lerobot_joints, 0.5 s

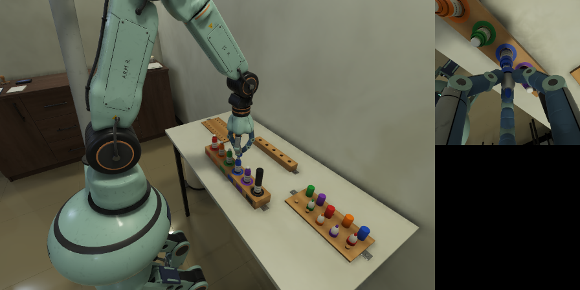R joints 0 10 126 0 36 75, 357 -3 148, 0 0 -100, 26 -97 0, 13, tips 0 -13 146, 13 8 145, -13 8 146. Torso joints 252. Base. Camera -7 -508 609, 39 72 -58, 87 -49 -2
{"j1.pos": 0.5, "j2.pos": 9.7, "j3.pos": 125.5, "j4.pos": 0.0, "j5.pos": 35.7, "j6.pos": 74.5, "grip.pos": 9, "thumb_x.pos": 0.0, "thumb_y.pos": -13.5, "thumb_z.pos": 145.6, "index_x.pos": 12.8, "index_y.pos": 7.6, "index_z.pos": 145.4, "middle_x.pos": -13.2, "middle_y.pos": 7.6, "middle_z.pos": 145.9, "t1.pos": 251.7, "forward.pos": 0.0, "left.pos": 0.0, "turn_left.pos": 0.0}

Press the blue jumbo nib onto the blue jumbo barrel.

{"j1.pos": 0.3, "j2.pos": 10.4, "j3.pos": 125.9, "j4.pos": 0.5, "j5.pos": 34.8, "j6.pos": 74.3, "grip.pos": 0, "thumb_x.pos": 0.0, "thumb_y.pos": -2.8, "thumb_z.pos": 139.9, "index_x.pos": -2.1, "index_y.pos": 0.3, "index_z.pos": 137.4, "middle_x.pos": 2.0, "middle_y.pos": -1.6, "middle_z.pos": 136.6, "t1.pos": 251.7, "forward.pos": 0.0, "left.pos": 0.1, "turn_left.pos": 0.0}
